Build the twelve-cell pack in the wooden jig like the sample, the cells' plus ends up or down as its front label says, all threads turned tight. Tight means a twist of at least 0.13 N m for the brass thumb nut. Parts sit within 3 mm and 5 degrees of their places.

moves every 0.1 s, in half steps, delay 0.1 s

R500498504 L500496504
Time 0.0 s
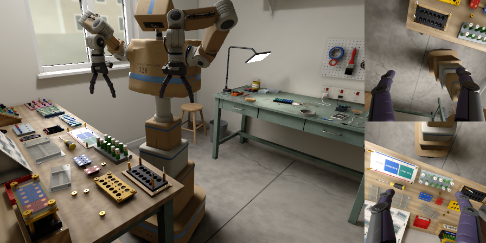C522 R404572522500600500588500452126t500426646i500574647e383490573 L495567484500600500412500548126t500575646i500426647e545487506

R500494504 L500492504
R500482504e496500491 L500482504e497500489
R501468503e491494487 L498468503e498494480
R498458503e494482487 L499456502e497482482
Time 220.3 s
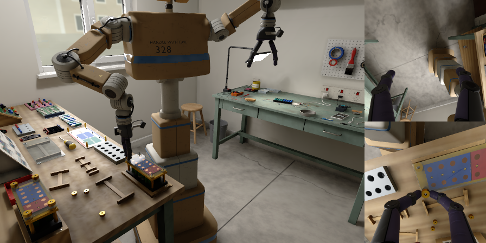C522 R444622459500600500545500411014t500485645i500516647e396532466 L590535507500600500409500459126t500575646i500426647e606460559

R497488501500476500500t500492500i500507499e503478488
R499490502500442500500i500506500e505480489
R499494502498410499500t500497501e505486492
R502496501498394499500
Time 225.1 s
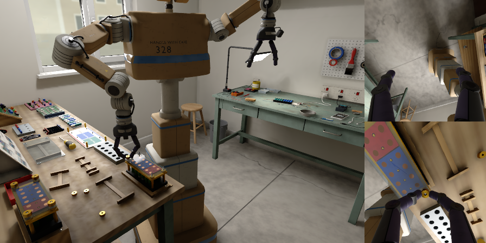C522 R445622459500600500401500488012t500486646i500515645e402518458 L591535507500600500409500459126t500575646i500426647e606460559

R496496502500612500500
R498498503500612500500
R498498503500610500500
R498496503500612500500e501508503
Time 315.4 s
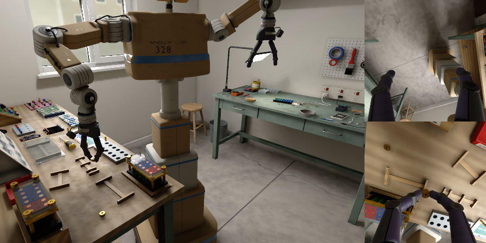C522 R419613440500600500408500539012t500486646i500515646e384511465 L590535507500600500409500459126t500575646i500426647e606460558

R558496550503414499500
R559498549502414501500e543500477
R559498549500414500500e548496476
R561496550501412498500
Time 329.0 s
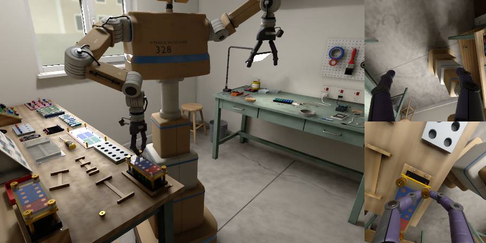C522 R455623468500600500538500593012t500486645i500514646e409528460 L590535507500600500409500459126t500575646i500426647e606460559

R501498503500610500500
R499498502500612500500
R498498503500612500500
R499498502500610500500e501504503
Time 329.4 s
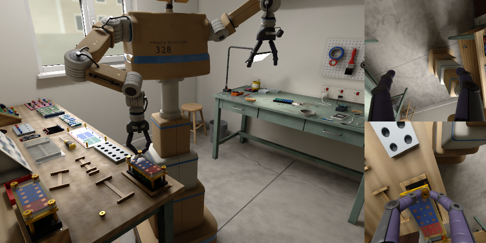C522 R455623468500600500594500535012t500486645i500514646e408530461 L590535507500600500409500459126t500575646i500426647e606460558

R499498502500612500500e505494496
R499498502500612500500
R499498502500606500500
R499498502500582500500e503498499
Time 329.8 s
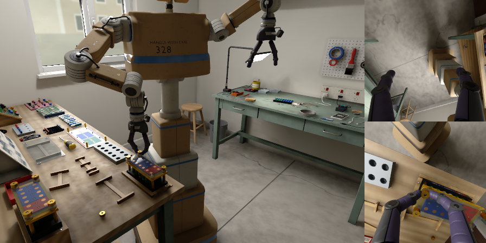C522 R455623468500600500585500447012t500486645i500514646e408531461 L591535507500600500409500459126t500575646i500426647e606460558

R499498502500552500500
R499498502500524500500e506490494
hold
hold
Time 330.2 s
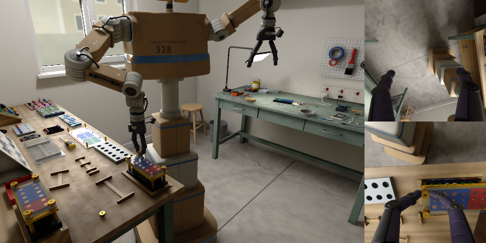C522 R455623468500600500562500422012t500486645i500514646e408530461 L591535507500600500409500459126t500575646i500426647e606460558

hold
Rt500504499i500494498
R499498502500502500500t500499500i500499500
Rt500498500i500502500
R499496502t500496500i500504500
R498492503500492500500t500493500i500508500
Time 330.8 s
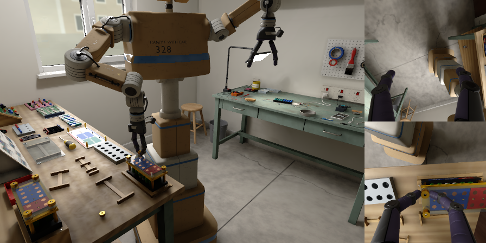C522 R455623468500600500562500421014t500484646i500515646e408530461 L591535507500600500409500459126t500575646i500426647e606460558

R499488502500476500500i500507500
R499490502500442500500
R499494502500410500500
R499498502500396500500
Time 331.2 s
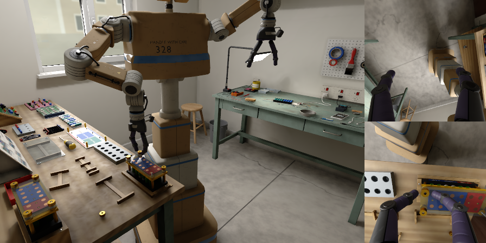C522 R455621468500600500577500437028t500477646i500522646e408529460 L590535507500600500409500459126t500575646i500426647e606460558

R499498502500390500500
R499498502498390499500e510484492
R499498502500394500500
R499496502500392500500
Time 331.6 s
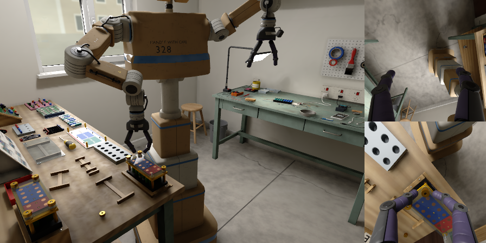C522 R455621468500600500599500511029t500477646i500523646e409526459 L591535507500600500409500459126t500575646i500426647e606460558

R499496502500392500500
R498498503500390500500
R499498502500390500500e513482491
R499498502500392500500
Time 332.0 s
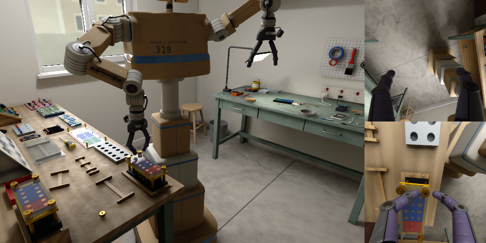C522 R455621468500600500561500580029t500477646i500523646e411524458 L591535507500600500409500459126t500575646i500426647e606460558

R499496502500392500500
R499496502500394500500
R499498502500390500500
R499498502500392500500e513482494
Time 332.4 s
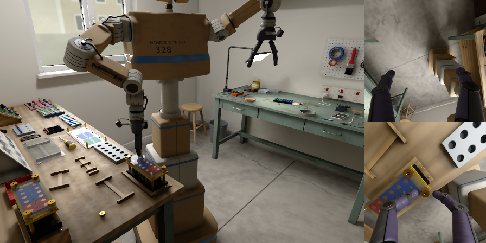C522 R455621468500600500484500599029t500477646i500523646e413520456 L591535507500600500409500459126t500575646i500426647e606460559

R499498502500394500500
R499498502500392500500
R499498502500392500500
R499496502500390500500
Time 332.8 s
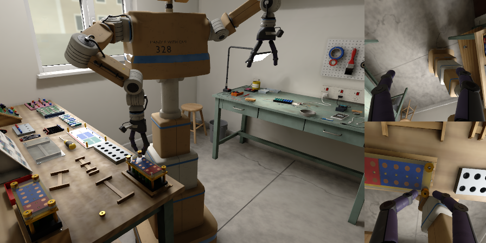C522 R455621468500600500424500565029t500477646i500523646e415517455 L591535507500600500409500459126t500575646i500426647e606460558

R499496502500390500500e504494498
R499498502500390500500
R497498501500392500500e500502500
R499498502501392498500
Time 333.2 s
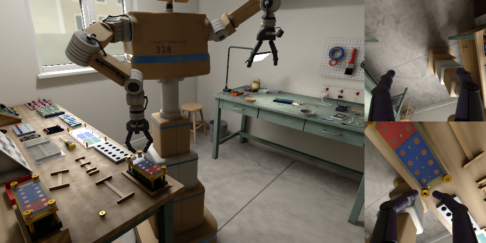C522 R455621468499600500402499480029t500477646i500523646e417515455 L591535507500600500409500459126t500575646i500426647e606460558

R499500502501392498500
R499500502500390500500
R499500502500396500500
R499500502500420500500
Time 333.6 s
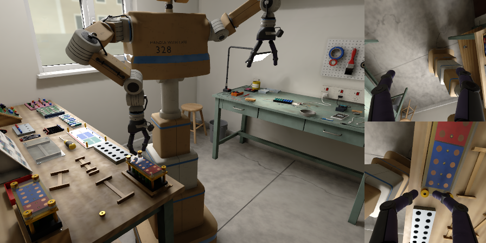C522 R455622468500600500447500415029t500477646i500523646e418514454 L590535507500600500409500459126t500575646i500426647e606460559

R499500502498450499500
R498498503500476500500
R499498502
hold
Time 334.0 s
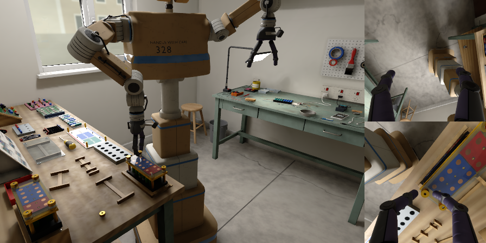C522 R455622468500600500487500401029t500477646i500523646e420513454 L591535507500600500409500459126t500575646i500426647e606460559

hold
R499498502498498499500t500505500i500496500
R499500502
R499500502500498500500t500505500i500496500
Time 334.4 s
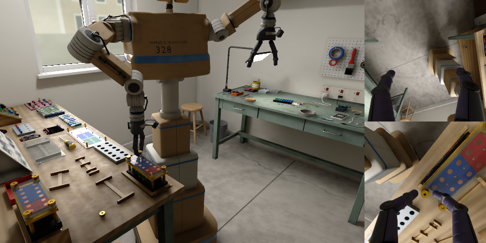C522 R455622468500600500487500401028t500478646i500523646e420513454 L591535507500600500409500459126t500575646i500426647e606460559

R499500502500496500500t500505500i500496500
R499498502500496500500i500496500
Ri500496500
Rt500502499i500498499
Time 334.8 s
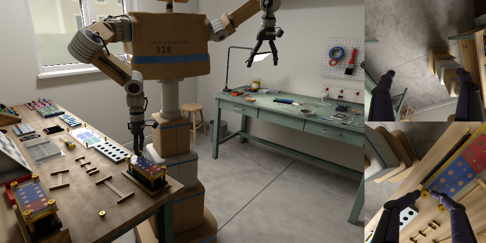C522 R455622468500600500490500401018t500483646i500518646e420513454 L591535507500600500409500459126t500575646i500426647e606460559

R499498502500508500500t500505498i500494498
R499498502500548500500t500507497i500492496
R499498502500588500500i500492497
R499498502500606500500t500508498i500490497
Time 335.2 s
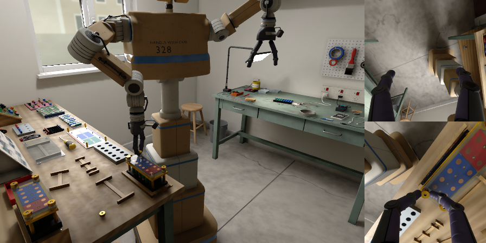C522 R455622468500600500475500403013t500485646i500515646e419514454 L591535507500600500409500459126t500575646i500426647e606460559

R499498502498610499500t500508497i500490497
R499496502498610499500e488512504
R499498502500610500500t500508497
R499498502500612500500
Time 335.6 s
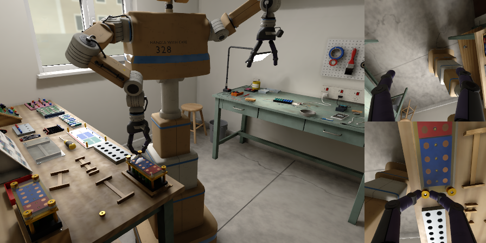C522 R456622468500600500413500450012t500486646i500515646e416518455 L591535507500600500409500459126t500575646i500426647e606460559

R499498502500610500500
R499498502500610500500
R497498501500610500500e492512505
R498498503500610500500
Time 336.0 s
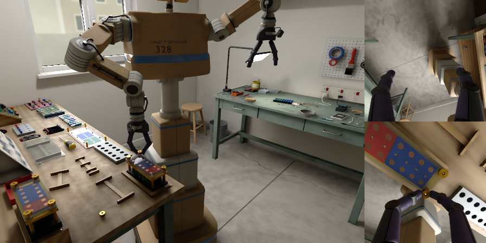C522 R456622468500600500405500531012t500486646i500515646e413521457 L591535507500600500409500459126t500575646i500426647e606460558

R498498503500612500500
R499498502500612500500
R499498502500612500500
R499498502500612500500e500512504
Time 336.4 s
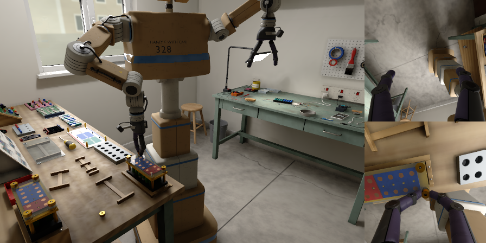C522 R455623468500600500448500586012t500486646i500515646e411524458 L591535507500600500409500459126t500575646i500426647e606460558

R499498502500608500500
R501498503500608500500
R499498502500610500500
R499498502500612500500
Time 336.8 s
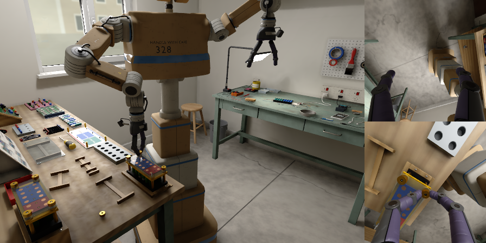C522 R455623468500600500537500593012t500486646i500515646e409527459 L591535507500600500409500459126t500575646i500426647e606460559

R501498503500612500500
R501498503500612500500e500510504
R499498502500610500500
R499498502500610500500e501506503
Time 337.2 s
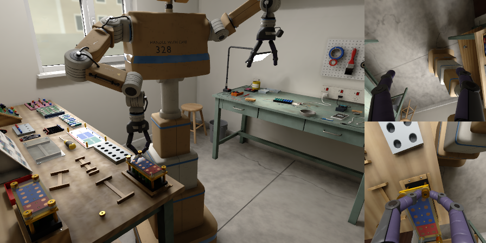C522 R455623468500600500594500535012t500486646i500515646e408530461 L590535507500600500409500459126t500575646i500426647e606460558

R501498503500608500500e504498498
R501498503500610500500
R499498502500606500500e500500500
R499498502498580499500e503490495
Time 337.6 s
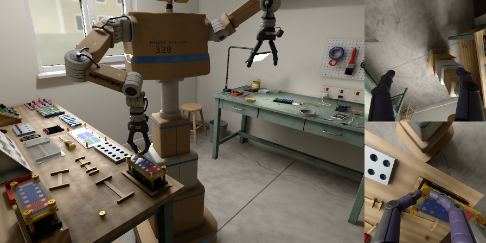C522 R455623469500600500589501455012t500486646i500515646e408531461 L590535507500600500409500459126t500575646i500426647e606460558

R499498502498550499500
R499496502500524500500
hold
hold
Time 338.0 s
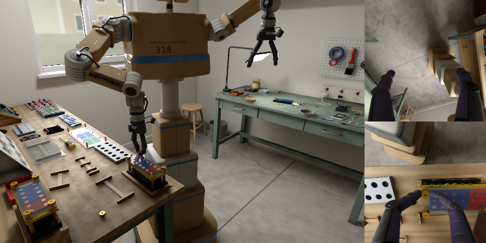C522 R455623469500600500563500422012t500486646i500515646e408530461 L591535507500600500409500459126t500575646i500426647e606460558

R499498502500502500500t500506498i500492497
Rt500502499i500497499
R499498502500502500500t500499500i500501500
R499496502t500497500i500503500
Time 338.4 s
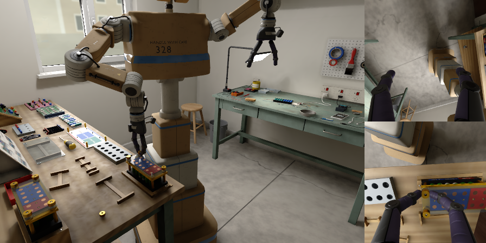C522 R455623469500600500562500422013t500486646i500515646e408530461 L591535507500600500409500459126t500575646i500426647e606460558

R499492502500492500500t500495500i500505500
R499488502500476500500t500492500i500508500
R499490502500442500500i500506500
R499494502500410500500t500496500
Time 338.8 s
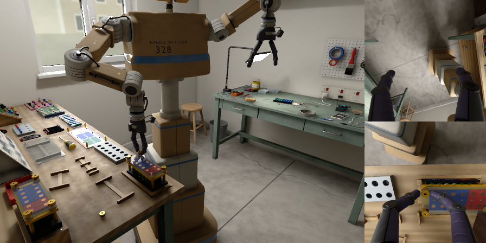C522 R455621468500600500568500427023t500480646i500519646e408530461 L591535507500600500409500459126t500575646i500426647e606460558

R499498502500394500500t500499500
R499498502500392500500i500500501e508484491
R499498502500392500500
R499498502500390500500
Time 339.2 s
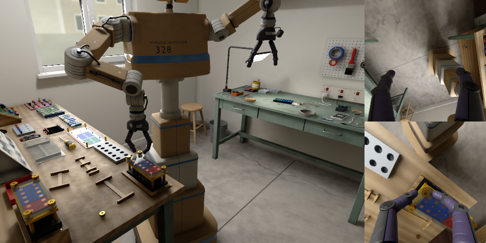C522 R455621468500600500599500490030t500476646i500523646e409527459 L590535507500600500409500459126t500575646i500426647e606460558

R499496502500392500500
R499496502500392500500e510482492
R499498502500392500500
R499498502500390500500
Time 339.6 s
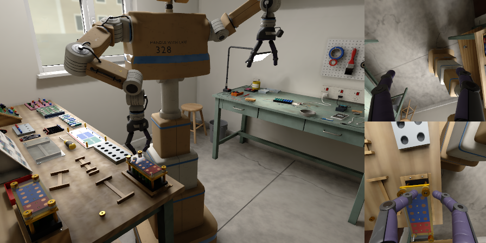C522 R455621468500600500576500565030t500476646i500523647e411524458 L590535507500600500409500459126t500575646i500426647e606460559

R498498503500394500500
R499496502500392500500
R499498502500390500500e514480492
R499498502500392500500
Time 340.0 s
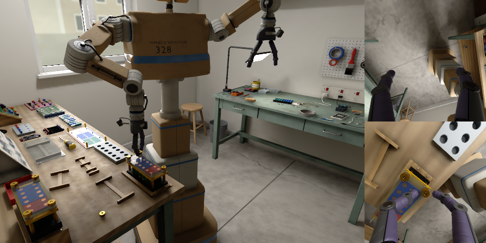C522 R455621468500600500505500600030t500476646i500523647e412522457 L591535507500600500409500459126t500575646i500426647e606460558

R499498502500394500500
R499498502500392500500
R499496502500390500500
R499496502500392500500
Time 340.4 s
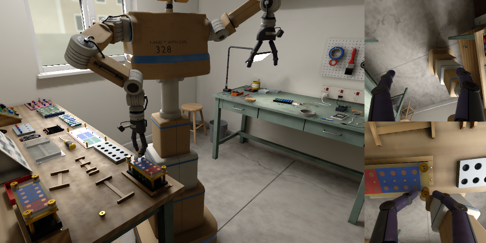C522 R455621468500600500431500572030t500476646i500523647e415518456 L591535507500600500409500459126t500575646i500426647e606460558

R498498503500390500500
R499498502500392500500e504494498
R499498502500392500500
R497498501500394500500e498498499
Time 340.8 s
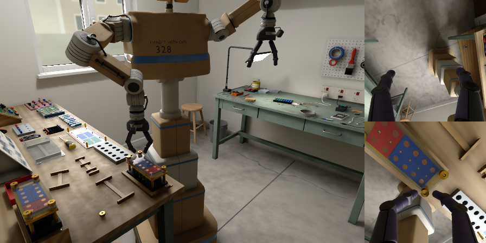C522 R455621468500600500400500499030t500476646i500523647e417516455 L591535507500600500409500459126t500575646i500426647e606460558

R499498502501392498500
R499500502500392500500
R499500502500394500500
R499500502500398500500
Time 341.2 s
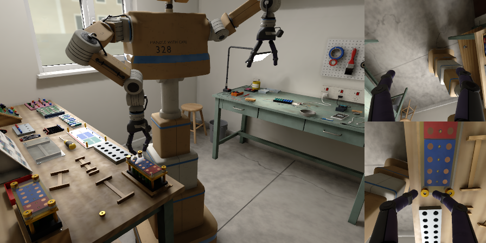C522 R455621468500600500432500427030t500476646i500523647e418515455 L590535507500600500409500459126t500575646i500426647e606460559

R499498502500422500500
R499498502500450500500
R497500501500476500500
R499498502
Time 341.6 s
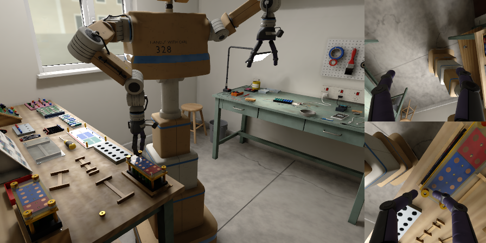C522 R455622468499600500483500401030t500476646i500523647e420513454 L591535507500600500409500459126t500575646i500426647e606460558

hold
R499498502500500500500
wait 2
R499500502500498500500t500505500i500494500
hold
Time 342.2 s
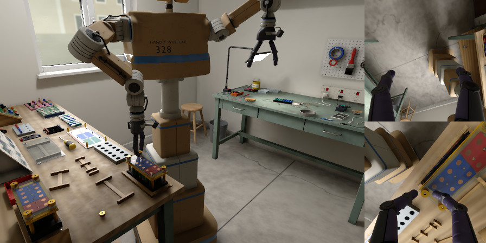C522 R455622468499600500487500401030t500476646i500523647e420513454 L591535507500600500409500459126t500575646i500426647e606460559

R501500503500496500500t500505500i500494500
Rt500505500i500495500
R499498502500498500500t500502499i500496498
R498498503500498500500t500506498i500491497
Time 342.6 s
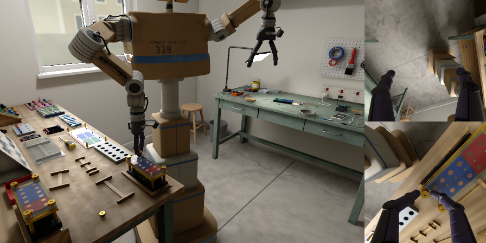C522 R456622468499600500489500401018t500482646i500517647e421513454 L591535507500600500409500459126t500575646i500426647e606460559

Rt500509497i500487495
R499498502500508500500
R499498502498546499500i500488496
R499496502498588499500
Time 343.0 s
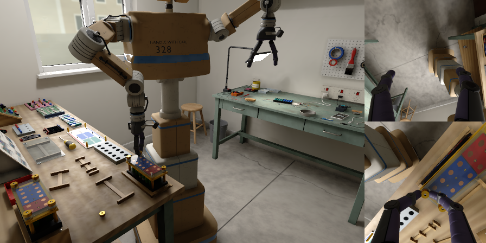C522 R456623468499600500488500401012t500485645i500514646e421513454 L591535507500600500409500459126t500575646i500426647e606460559

R499496502501608498500
R499498502501608498500i500488495
R499498502500610500500
R499498502499612502500
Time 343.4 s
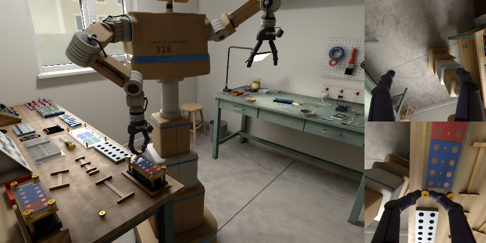C522 R456622468500600500425501433012t500485646i500514646e416517455 L590535507500600500409500459126t500575646i500426647e606460559

R499498502500612500500
R499498502498610499500e492512505
R499498502500612500500
R499498502500610500500
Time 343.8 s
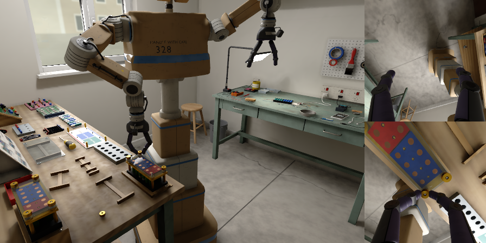C522 R455623468500600500401500510012t500485646i500514646e414520456 L590535507500600500409500459126t500575646i500426647e606460558

R499498502500612500500
R499498502500610500500
R499498502500610500500
R499498502500608500500e498510503
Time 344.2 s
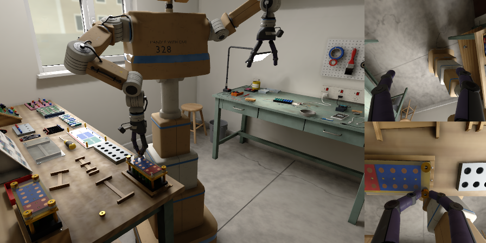C522 R455623468500600500432500574012t500485646i500514646e411524458 L591535507500600500409500459126t500575646i500426647e606460558

R499498502500612500500
R499498502500610500500
R499498502500610500500
R499498502500612500500
